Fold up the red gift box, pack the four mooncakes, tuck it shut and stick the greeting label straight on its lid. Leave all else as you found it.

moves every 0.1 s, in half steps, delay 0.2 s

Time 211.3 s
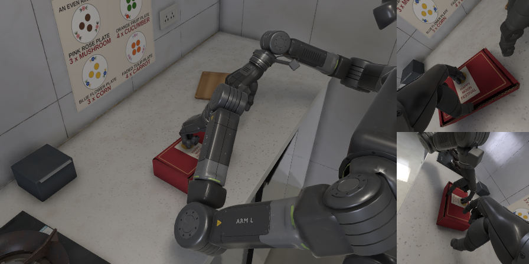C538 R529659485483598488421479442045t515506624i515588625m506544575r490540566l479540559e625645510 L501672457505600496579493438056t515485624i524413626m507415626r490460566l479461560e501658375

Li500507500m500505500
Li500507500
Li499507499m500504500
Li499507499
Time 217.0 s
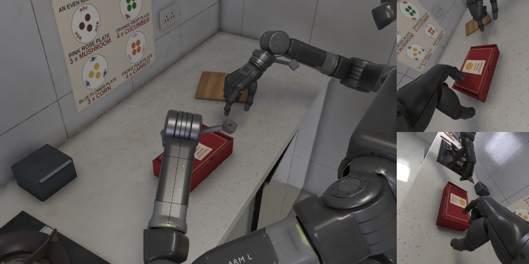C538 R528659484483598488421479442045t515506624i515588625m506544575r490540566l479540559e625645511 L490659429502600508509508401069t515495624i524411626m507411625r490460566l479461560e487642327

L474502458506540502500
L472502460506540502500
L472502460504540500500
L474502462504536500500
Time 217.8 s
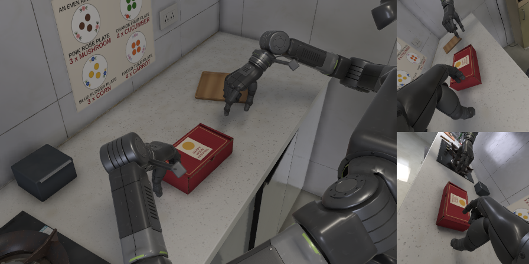C538 R528659484483598488421479442045t515506624i515588625m506544575r490540566l479540559e625645511 L480661415505599513462514409069t515495624i524411626m507411625r490460566l479461560e489641318

hold
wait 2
L504498500
hold
hold
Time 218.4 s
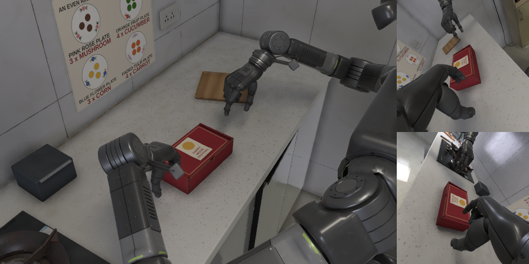C538 R528659484483598488421479442045t515506624i515588625m506544575r490540566l479540559e625645511 L479661414505599513461514409069t515495624i524411626m507411625r490460566l479461560e489641319

hold
hold
hold
hold
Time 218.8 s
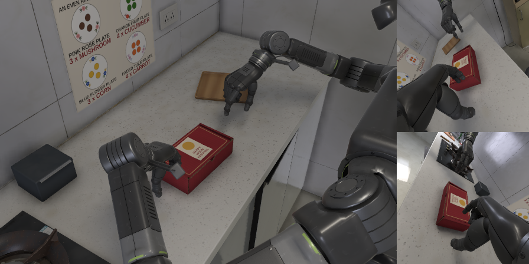C538 R528659484483598488421479442045t515506624i515588625m506544575r490540566l479540559e625645511 L480661415505599513461514409069t515495624i524411626m507411625r490460566l479461560e489641319

hold
hold
hold
hold
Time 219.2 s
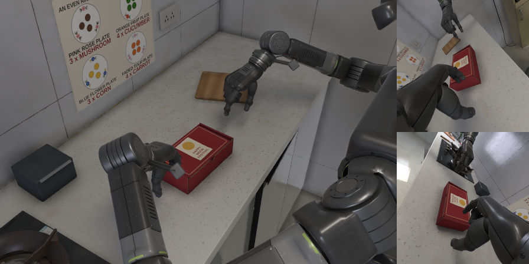C538 R528659484483598488421479442045t515506624i515588625m506544575r490540566l479540559e625645511 L480661415505599513461514409069t515495624i524411626m507411625r490460566l479461560e489641319

hold
hold
hold
hold
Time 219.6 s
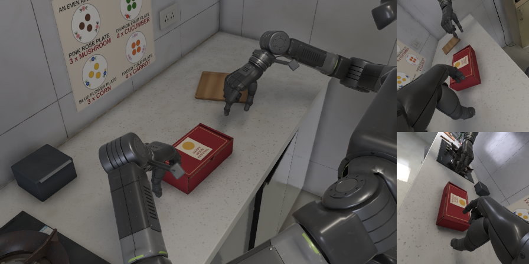C538 R528659484483598488421479442045t515506624i515588625m506544575r490540566l479540559e625645511 L480661415505599513461514409069t515495624i524411626m507411625r490460566l479461560e489641319

done
